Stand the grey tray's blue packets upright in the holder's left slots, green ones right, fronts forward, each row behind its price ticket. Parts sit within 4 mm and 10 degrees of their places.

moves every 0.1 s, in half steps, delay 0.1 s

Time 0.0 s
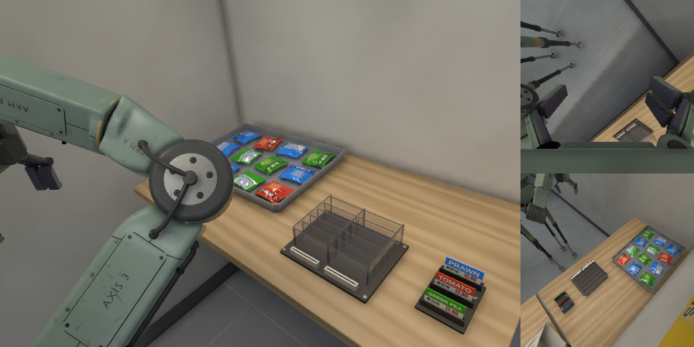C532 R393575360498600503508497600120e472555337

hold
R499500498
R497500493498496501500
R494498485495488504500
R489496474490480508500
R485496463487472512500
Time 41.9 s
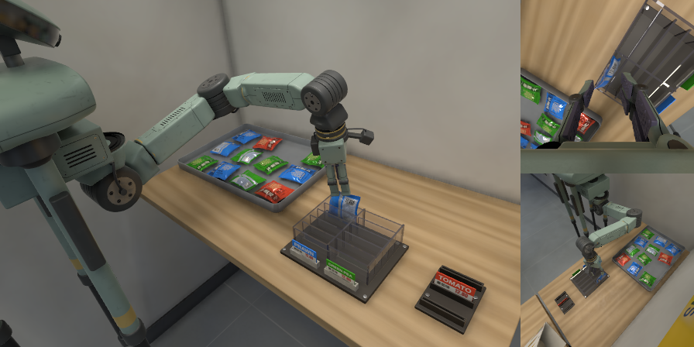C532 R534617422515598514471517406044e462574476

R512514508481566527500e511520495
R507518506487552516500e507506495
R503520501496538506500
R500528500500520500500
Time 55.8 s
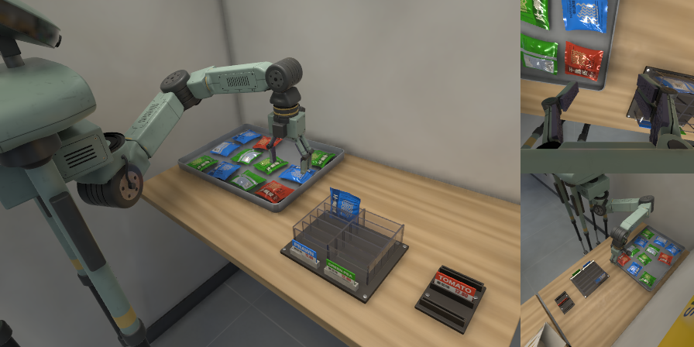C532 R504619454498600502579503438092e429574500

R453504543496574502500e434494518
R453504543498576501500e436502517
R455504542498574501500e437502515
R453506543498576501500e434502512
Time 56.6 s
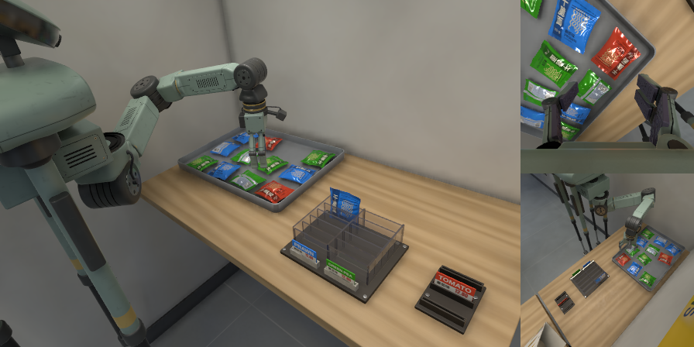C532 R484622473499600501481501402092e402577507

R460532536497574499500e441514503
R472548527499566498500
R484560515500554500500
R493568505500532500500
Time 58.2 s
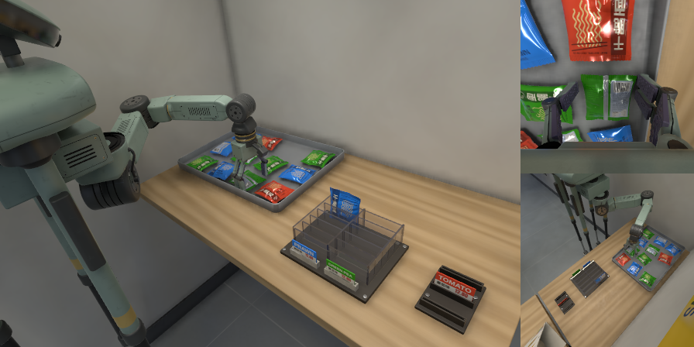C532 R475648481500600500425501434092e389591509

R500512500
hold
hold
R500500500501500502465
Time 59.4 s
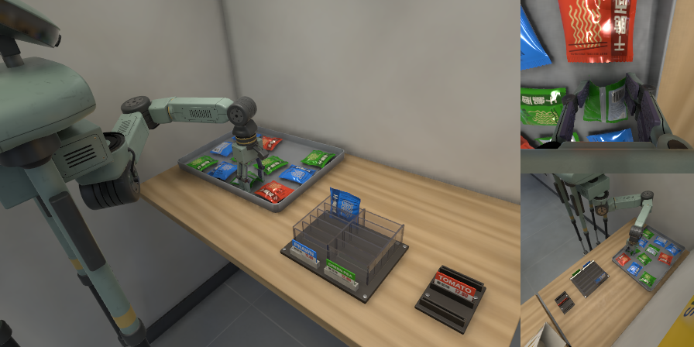C532 R475650481500600501425500434058e390592509

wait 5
R500496500
R500486500
R500468500
R500452500
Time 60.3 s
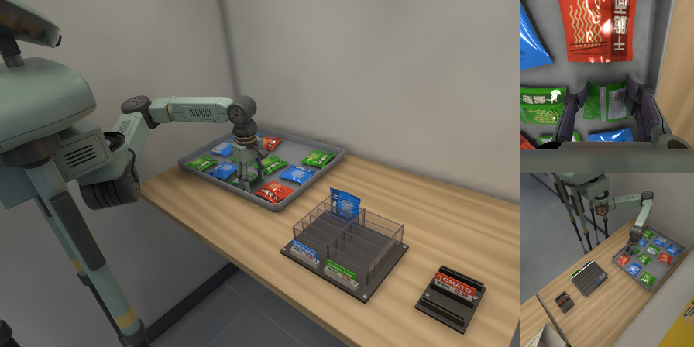C532 R475648481500600501425500434057e390590509

R500444500
R500446500
R500466500
hold
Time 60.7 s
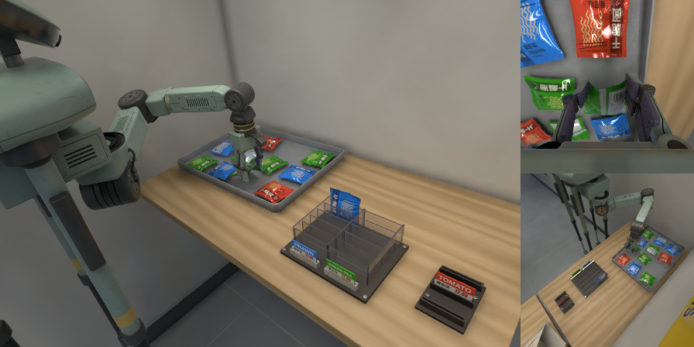C532 R475638481500600501425500434057e390586509

hold
R500500500
hold
hold
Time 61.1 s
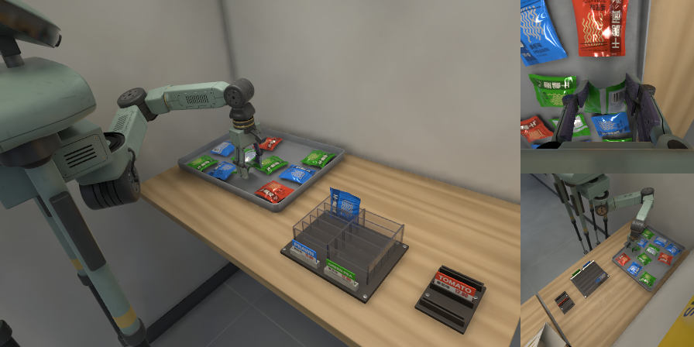C532 R475636481500600501425500434057e390585509

hold
hold
hold
hold
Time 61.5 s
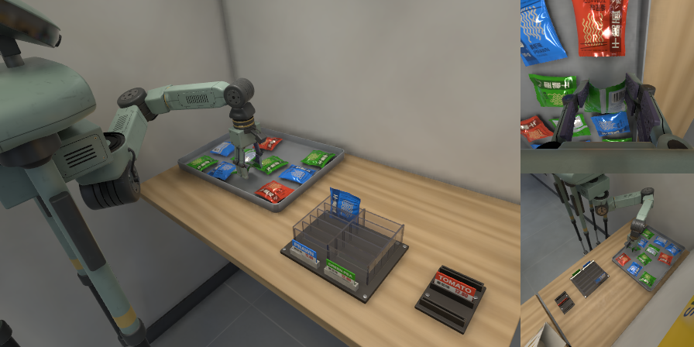C532 R475636481500600501425500434057e390585509

hold
hold
hold
hold
hold
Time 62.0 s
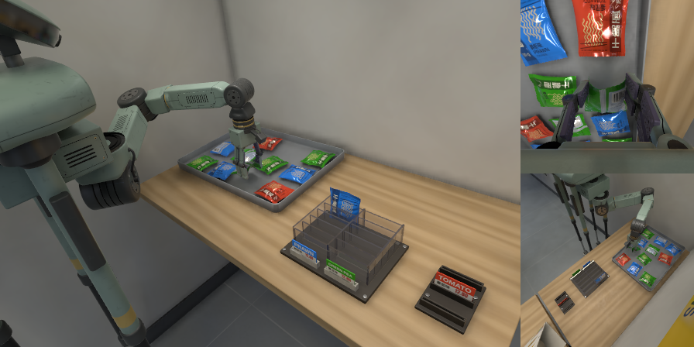C532 R475636481500600501425500434057e390585509

hold
hold
hold
R519466484500482500500
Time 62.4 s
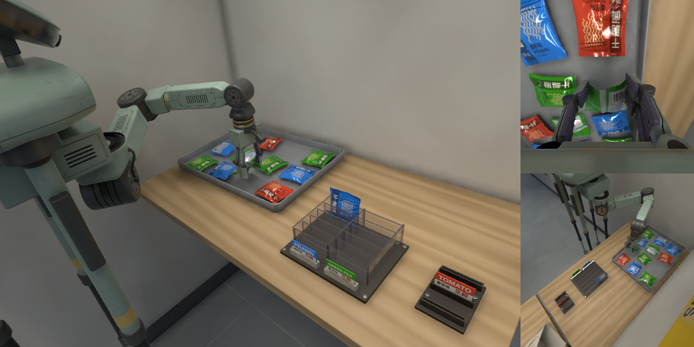C532 R475636481500600501425500434057e390585509

R540432464499466498500
R552414453507458491500
R552418453513456484500
R555424450517456478500
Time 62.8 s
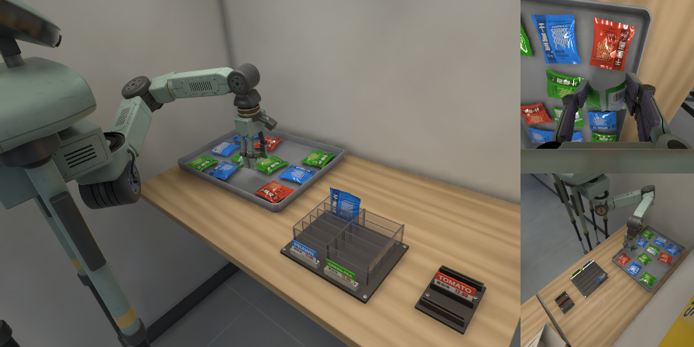C532 R483623474504600504442505418057e397576507

R560430445516458476500e557450477
R566448439515458474500e572472481
R571464435514458471500e584484479
R572478428513460469500e591484474
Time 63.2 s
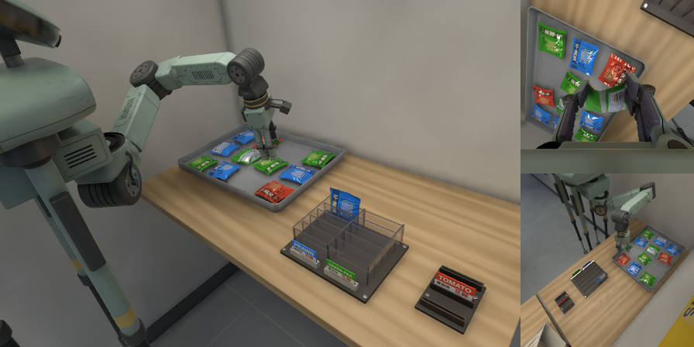C532 R496610461518597519473523406057e409565502

R573490425512460467500e597494469
R575494424510460466500e603496460
R576496426507462465500e595486448
R575496424506462463500e598490443
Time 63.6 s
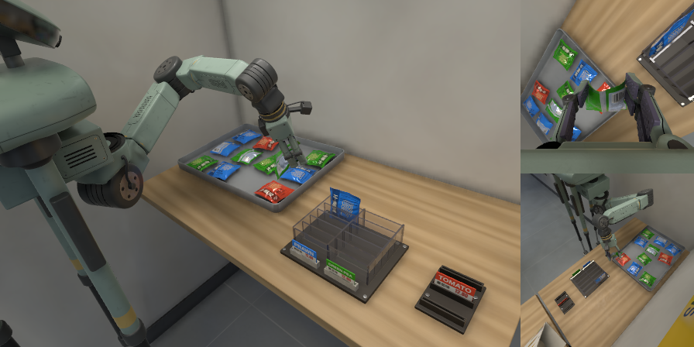C532 R511607446532589533507533406057e430563495

R575496424506464461500e600502438
R575496424505466459500e595502431
R574496427502468458500
R573494425502468456500
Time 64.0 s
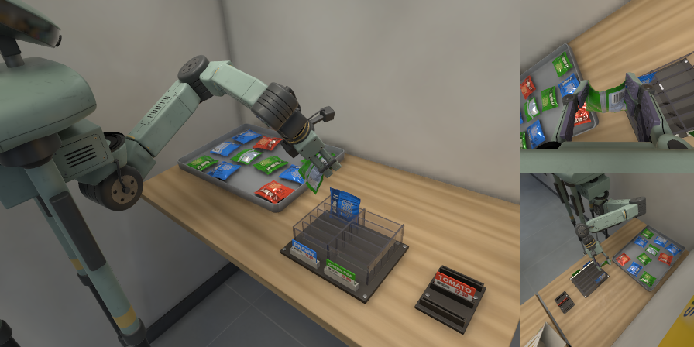C532 R527606429545576547540529413057e451562481

R575496424499470455500
R576496426499472455500
R575500430499476455500
R573516440503482460500
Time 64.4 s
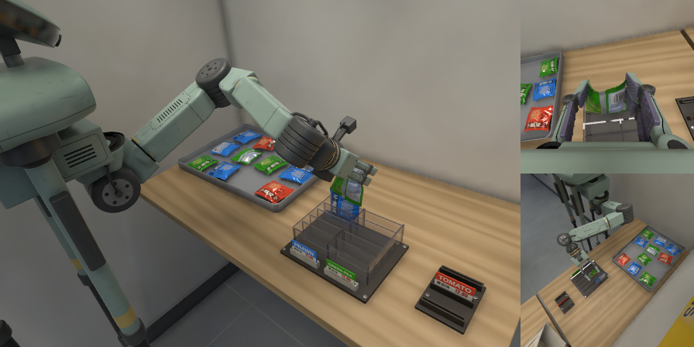C532 R545605411557558558567509426057e469562456

R571534456507490465500
R554550484511496474500
R532554509512500482500
R512536514508500493500
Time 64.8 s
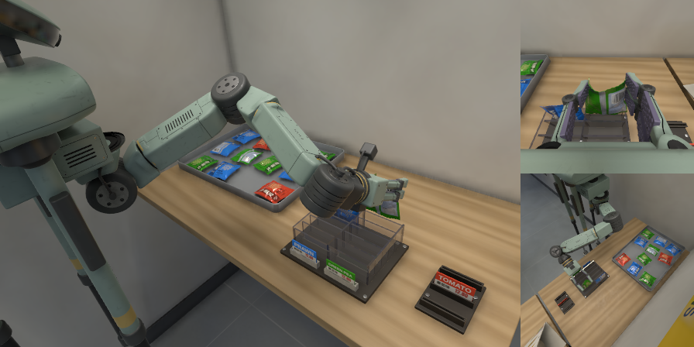C532 R556614406564542565571500430057e477568446

hold
hold
hold
hold
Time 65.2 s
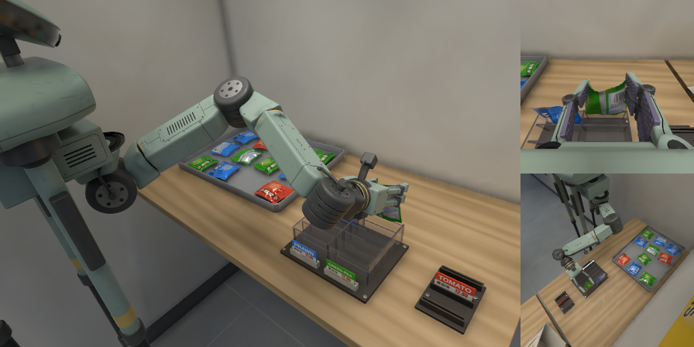C532 R556615407564540565571500430057e477569445

hold
hold
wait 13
R500502500
R500510500500502504500
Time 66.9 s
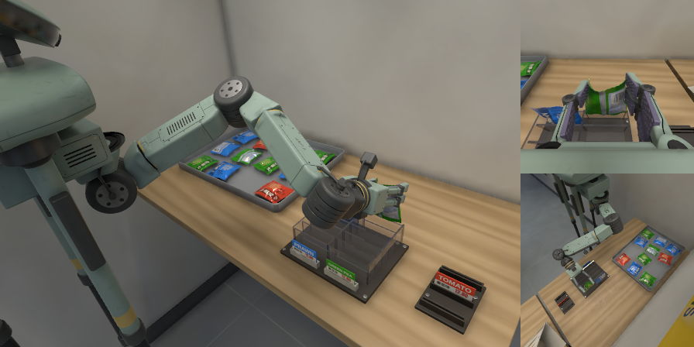C532 R556615407564541565571500430057e477569446

R500520500499504509500
R500526500498504512500
R500526500497502510500
R500528500
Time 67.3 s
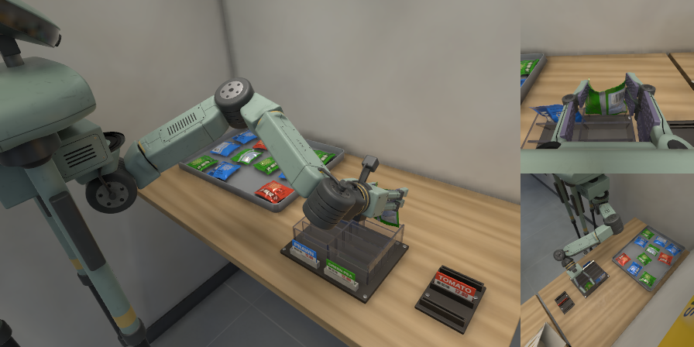C532 R556619407563544564570503428057e477571446

R497534499
R496536500497500499500
R496536500497498497500
R496526502496496495500
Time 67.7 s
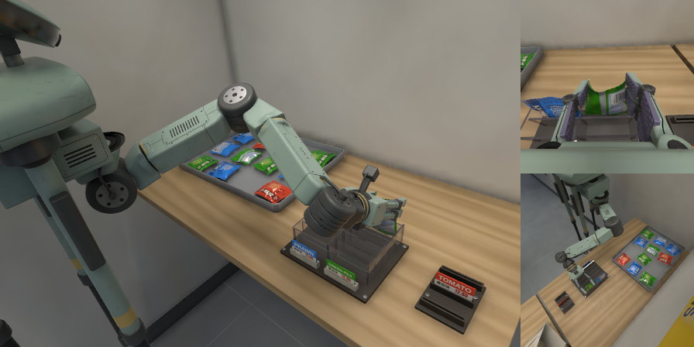C532 R556626407563546563570503428057e479574447

R496518502497498497513
R495508504
R495502504499500498528
R496500502500500500500
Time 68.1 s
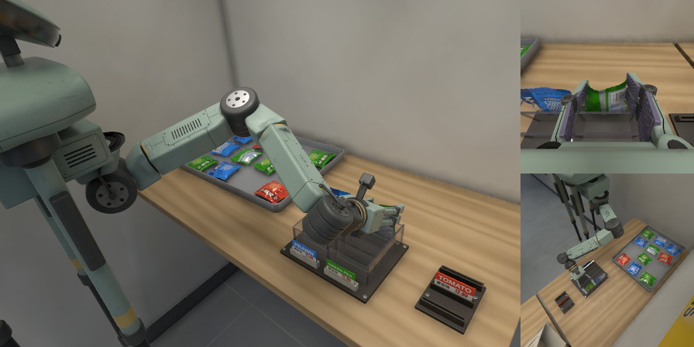C532 R555630407563546563571500429063e479576447

hold
R500498500501500502500
hold
R500500500
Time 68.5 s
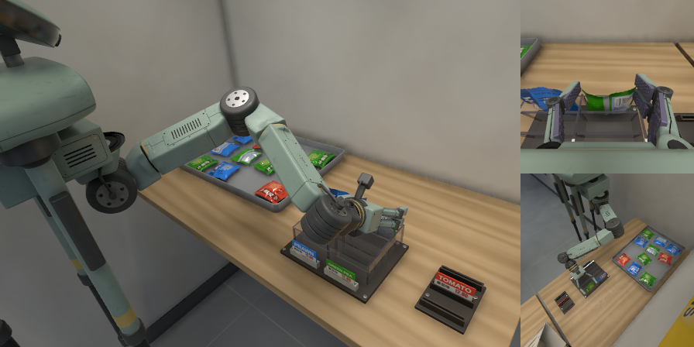C532 R554630408562546563571501429086e479576448

hold
hold
hold
hold
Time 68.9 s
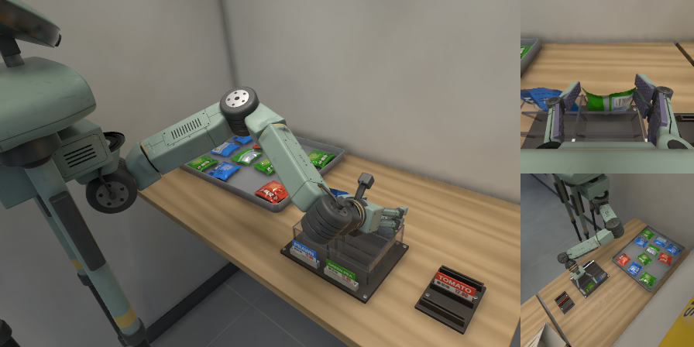C532 R554630408562546563571501429086e479576448

hold
hold
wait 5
R490494491
R481490480
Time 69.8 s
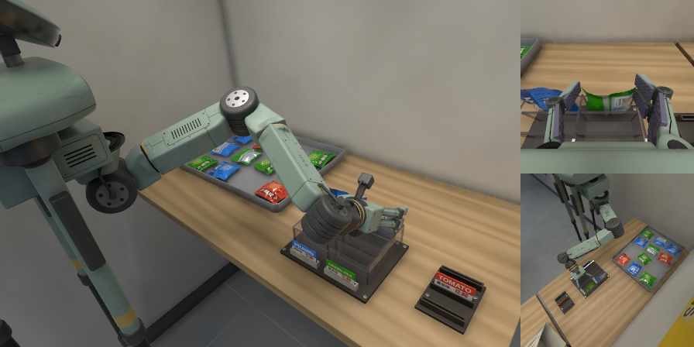C532 R554630408562546563571501429086e479576448

R475488471
R475488476498498501500
R482488482484494502500
R488488487465486504500
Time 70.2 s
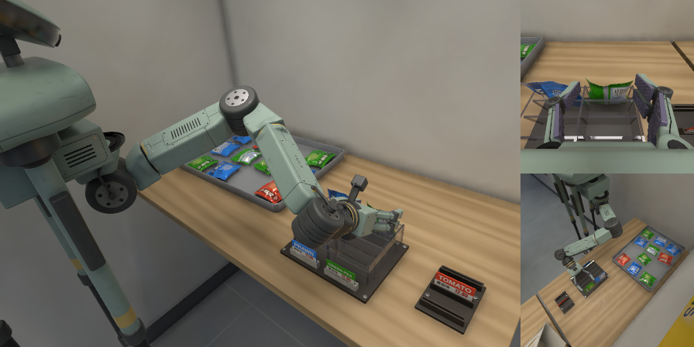C532 R549627402562548562571500430086e479575446

R493488494451476503500
R496488495447470498500e492502523
R500486500446464496500e489494522
R503486503449460497460e492500518
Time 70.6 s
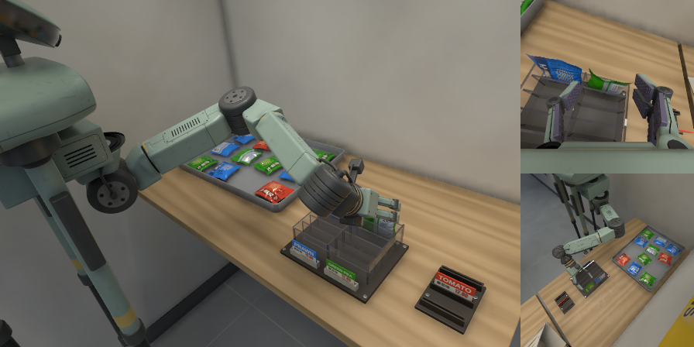C532 R548625401552568552582478447086e478577450

R507488508450458499460
R509492507452456500460
R510492509454454504462e498510512
R510492509457454505500e498496505
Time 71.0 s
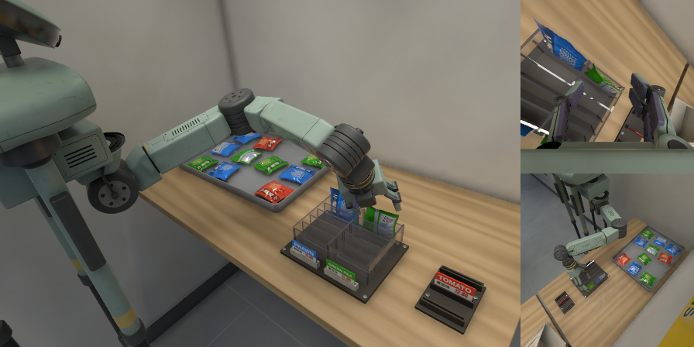C532 R550622402535587536594466492066e477579454

R510490509459452506500e498500505
R509492507461448510500
R509494507462448513500
R510494509465448514500e503496492
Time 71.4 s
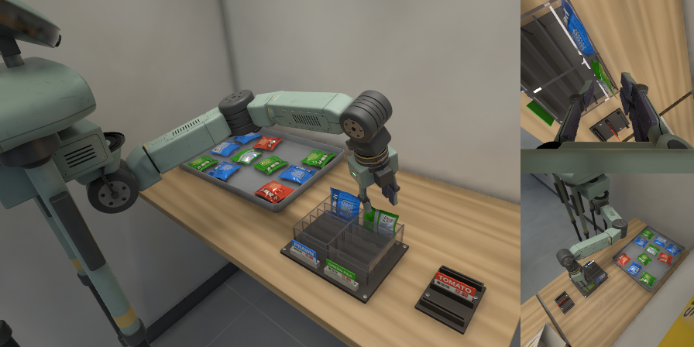C532 R551620404520596521592474530044e477580455

R511494511468448517500e504492488
R510496509473450518500e505492485
R507508506480462515500e503494490
R503518503489474509500e501502497
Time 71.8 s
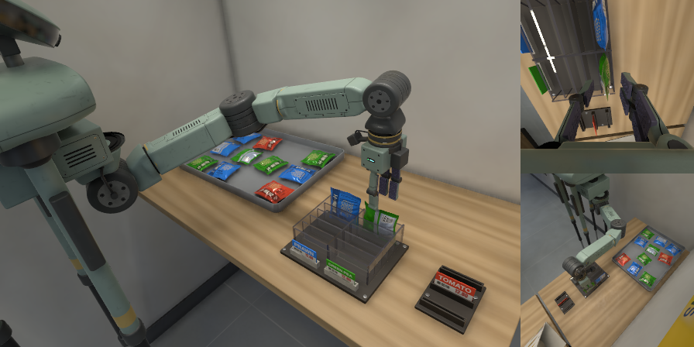C532 R554620406503600504576495565044e478579452

R501526502495488504500e500510504
R502532499e502508504
R500534500e497498508
R500534500e494492507
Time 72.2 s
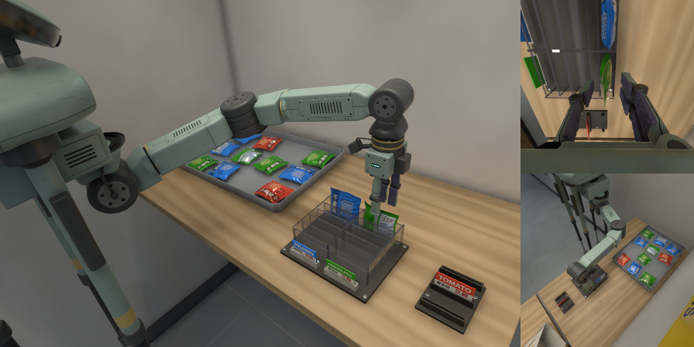C532 R554625406499600500570500571044e478580452

R501526502e497492503
R500518500500500500464e497496503
R500508500e497498503
hold
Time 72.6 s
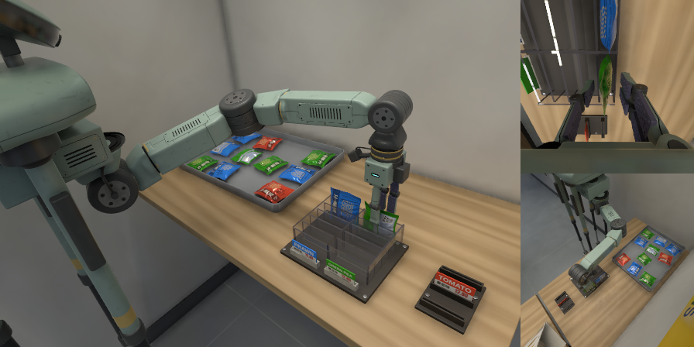C532 R554630406500600500570500571040e478579453

hold
R500500500
hold
hold
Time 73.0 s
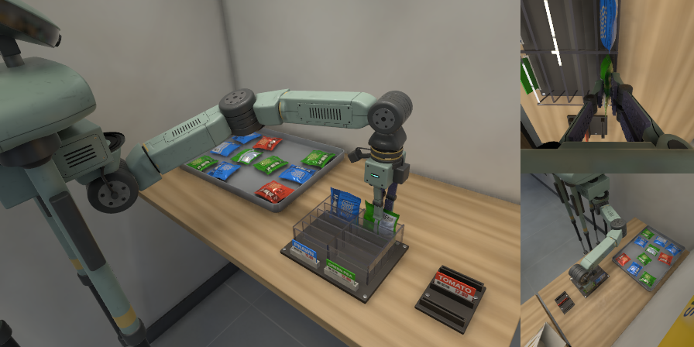C532 R554630406500600500570500571007e478579453

hold
hold
hold
hold
hold
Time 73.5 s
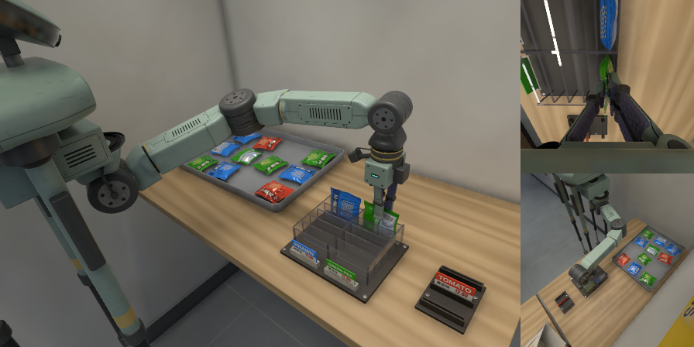C532 R554631406500600500570500571006e478579453

hold
R500494500
R500484500
R500462500
R500442500
R500428500
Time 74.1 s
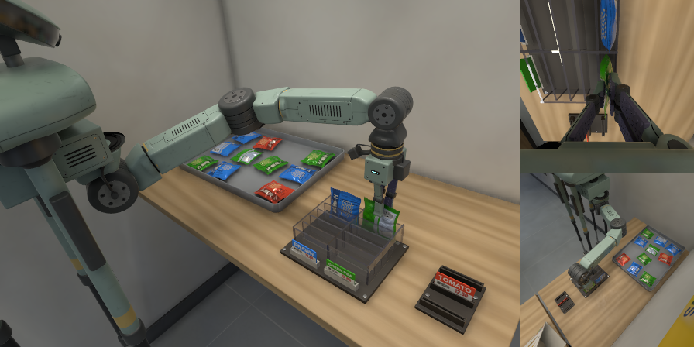C532 R554627406499600500570500571006e477577452

R499434498500502500500
R500454500500510500500
R501478502500524500500
R500492500500550500500
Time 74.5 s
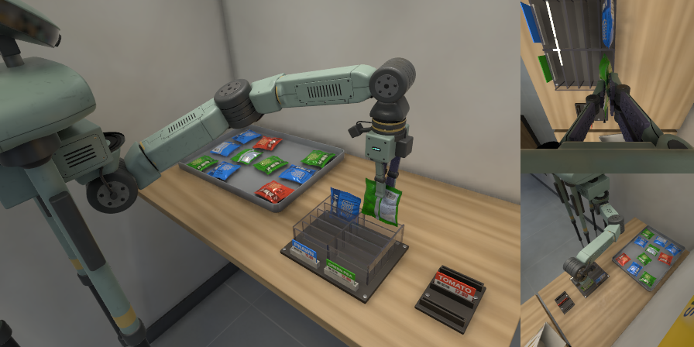C532 R554614406500600500572500569006e477571449

R500498500500574500500
R500500500500590500500
R500500500500600500500
R500500500500604500500
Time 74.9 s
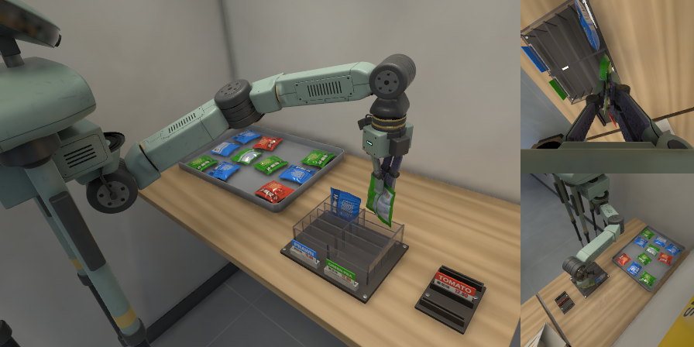C532 R554613406500600500596500528006e477572449

R500502500500604500500
R500502500500604500500
R500500500500602500500
R500498500500604500500
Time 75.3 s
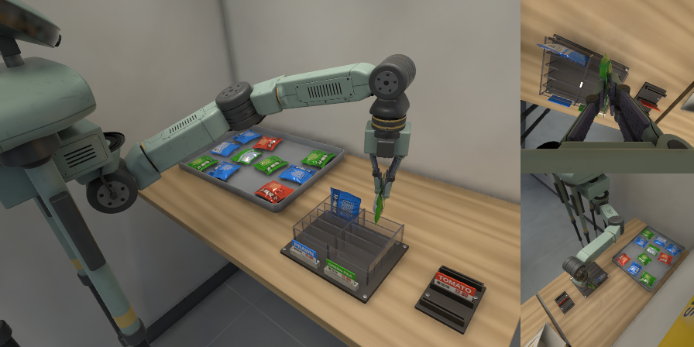C532 R554613406500600500589500455006e477573449

R500500500500604500500
R502500499500604500500
R500500500500604500500
R500500500498604501500
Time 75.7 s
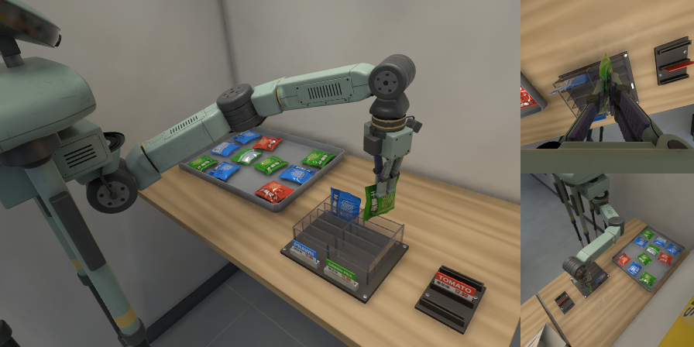C532 R554613406500600500534500406006e478575449

R500500500498602501500
R500500500500598500500
R500500500500588500500
R500500500500570500500
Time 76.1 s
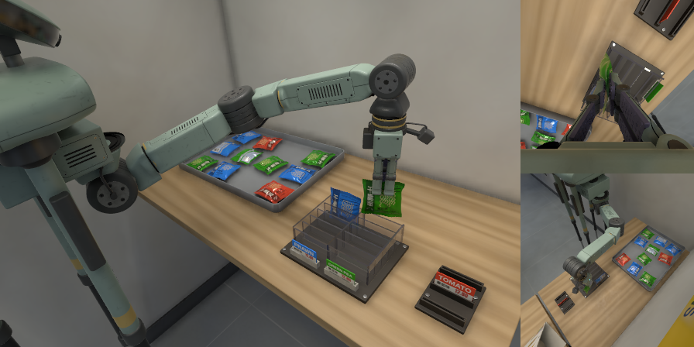C532 R554613406500600500462500407006e478576450

R500500500500552500500
R500500500500528500500
hold
hold
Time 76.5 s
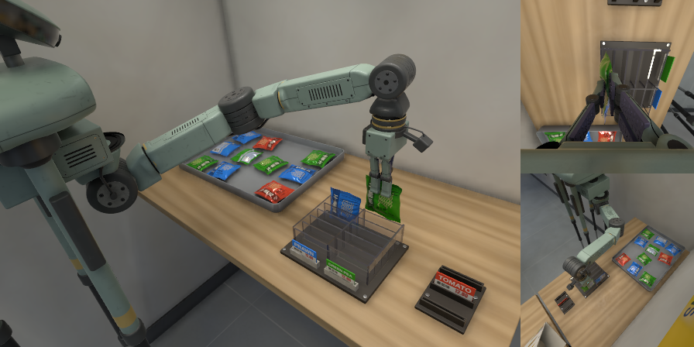C532 R554613406500600500429500429006e478576449

hold
hold
hold
hold
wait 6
